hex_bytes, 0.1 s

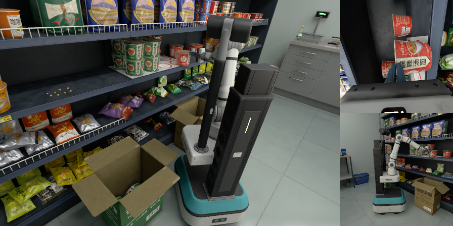R 206 383 1597, -71 6 70, 4 100 -4, 3. Base. Camera 1330, 4 52 85, 100 -8 0

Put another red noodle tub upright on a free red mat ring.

7CF7FA89F80B8A3802FEE800800800
